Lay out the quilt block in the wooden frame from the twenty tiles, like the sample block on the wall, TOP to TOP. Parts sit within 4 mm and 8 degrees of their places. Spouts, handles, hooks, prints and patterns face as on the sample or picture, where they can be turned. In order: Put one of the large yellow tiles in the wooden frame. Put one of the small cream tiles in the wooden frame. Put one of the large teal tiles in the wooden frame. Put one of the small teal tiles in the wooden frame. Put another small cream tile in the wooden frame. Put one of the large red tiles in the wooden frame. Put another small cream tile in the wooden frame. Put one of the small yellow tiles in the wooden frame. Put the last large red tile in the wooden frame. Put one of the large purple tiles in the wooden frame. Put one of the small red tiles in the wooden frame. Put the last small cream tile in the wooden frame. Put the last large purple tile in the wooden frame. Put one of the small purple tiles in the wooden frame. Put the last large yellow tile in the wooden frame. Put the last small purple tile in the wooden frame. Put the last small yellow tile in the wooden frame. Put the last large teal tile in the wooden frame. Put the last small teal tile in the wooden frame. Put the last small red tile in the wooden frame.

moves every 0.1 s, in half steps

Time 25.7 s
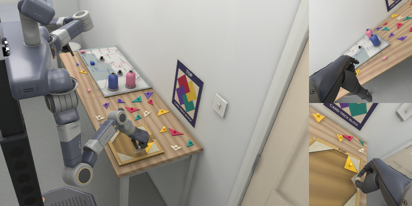C535 R503757517500600500598500520002t516534624i516557625m507544566r490542559l479541553e444726442 L375717667500600500411500455072t515512623i515394624m506456574r490460566l478461560e417645634

hold
hold
R498514498496504494500
R496528498495506490500
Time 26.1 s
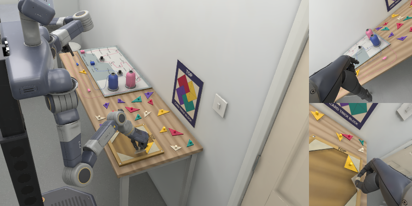C535 R503759517503600498598498518002t516534624i516557625m507544566r490542559l479541553e444726442 L375717667500600500411500455072t515512623i515394624m506456574r490460566l478461560e417645634

R496532498
R498526498
R504516494
R509506491
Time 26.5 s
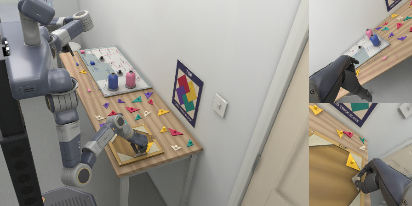C535 R503764516504600498598496518002t516534624i516557625m507544566r490542559l479541553e443726441 L375717667500600500411500455072t515512623i515394624m506456574r490460566l479461560e417645634

hold
hold
hold
R500500498t500502500i500498500
